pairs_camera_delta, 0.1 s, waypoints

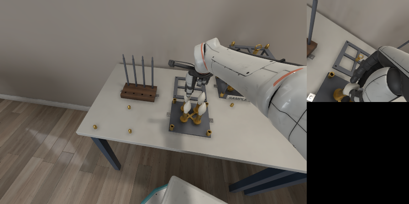R 179 -53 696, -3 70 71, 29 -67 68, 13, tips 21 49 176, 34 83 178, 8 85 178, -14 58 84, -30 58 76. Base. Head 27 49. Camera 1487, 0 -65 -76

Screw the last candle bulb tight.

position x=-1 y=+1 z=+0 rotation rx=-0.5 ry=+15.1 rz=+17.8 grip=-13 thumb thumb_x=+1 thumb_y=+14 thumb_z=-5 index index_x=-2 index_y=-8 index_z=-3 middle middle_x=+0 middle_y=-10 middle_z=-4 ring ring_x=+0 ring_y=+1 ring_z=-4 little little_x=+0 little_y=+1 little_z=-4 | base forward=+0 left=+0 turn_left=+0.0
